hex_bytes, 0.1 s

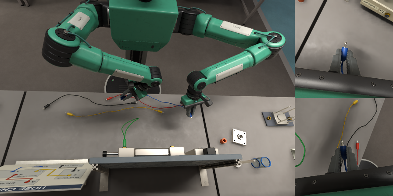R -23 773 380, -61 78 -14, -56 -30 77, 13. L 327 783 309, 14 91 -40, -94 0 -33, 13. Base. Camera 939, 11 89 44, 99 -13 0

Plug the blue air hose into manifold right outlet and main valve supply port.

7AF74375A83384A720FFF84B81882B7E680882DFFF800800800
